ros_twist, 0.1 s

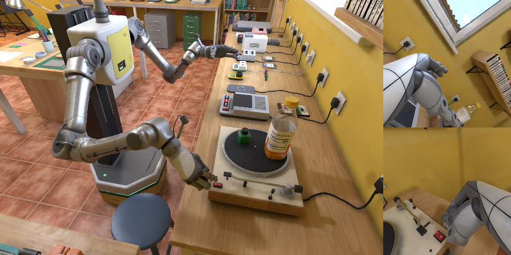R 682 -591 921, 68 22 -71, 42 -90 12, 0, tips 23 48 86, 19 52 135, 7 47 82, -11 43 71. L 643 41 1082, 35 -93 9, -93 -36 -10, 104, tips 9 10 133, 25 -112 135, 7 -113 135, -11 -113 131. Camera 699 -1020 1463, -15 76 -63, 98 20 1

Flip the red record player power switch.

right_twist: {linear: {x: 0.034, y: 0.055, z: -0.054}, angular: {x: 0.00, y: 0.00, z: 0.00}}
right_gripper: {position: 0.000}
right_thumb: {thumb_x: 0.000, thumb_y: 0.000, thumb_z: 0.000}
right_index: {index_x: 0.000, index_y: 0.000, index_z: 0.000}
right_middle: {middle_x: 0.000, middle_y: -0.002, middle_z: -0.010}
right_ring: {ring_x: 0.000, ring_y: 0.000, ring_z: 0.000}
left_twist: {linear: {x: 0.000, y: 0.000, z: 0.000}, angular: {x: 0.00, y: 0.00, z: 0.00}}
left_gripper: {position: 0.104}
left_thumb: {thumb_x: 0.000, thumb_y: 0.000, thumb_z: 0.000}
left_index: {index_x: 0.000, index_y: 0.000, index_z: 0.000}
left_middle: {middle_x: 0.000, middle_y: 0.000, middle_z: 0.000}
left_ring: {ring_x: 0.000, ring_y: 0.000, ring_z: 0.000}
